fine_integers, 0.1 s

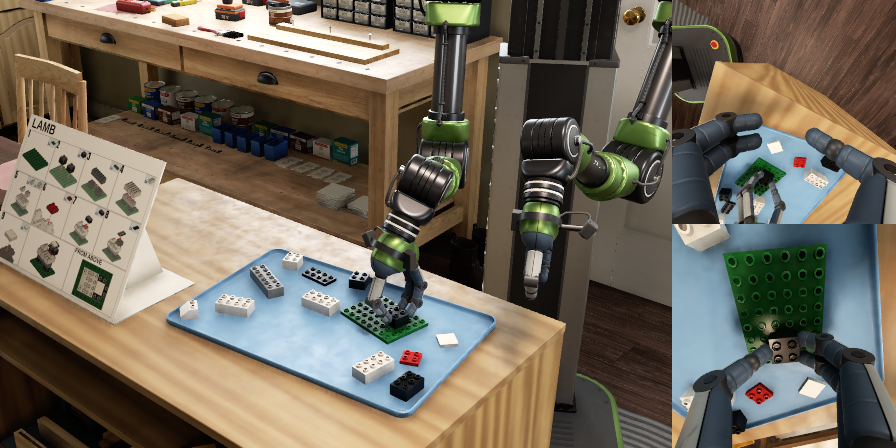R 517 -272 37, -2 4 -100, -75 66 4, 25, tips 0 -20 144, 12 22 146, -12 22 146. L 573 -50 134, 0 0 -100, 99 -12 0, 42, tips 0 30 130, 12 -29 131, -12 -29 131. Base. Camera 1806 -136 827, -89 -17 -43, -18 98 -1
51691,-27196,3656,12967,-28536,-709,2535,0,-2041,14399,1151,2204,14605,-1152,2204,14607,57294,-4960,13398,-23537,-20803,-27,4182,0,2992,12958,1152,-2900,13057,-1151,-2900,13057,0,0,0

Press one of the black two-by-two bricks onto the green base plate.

51427,-27147,2699,12966,-28538,-699,1053,0,361,13335,1152,174,13846,-1151,176,13847,57277,-4950,13407,-23535,-20801,-33,4183,0,3014,12965,1151,-2859,13047,-1152,-2859,13047,-9,2,1
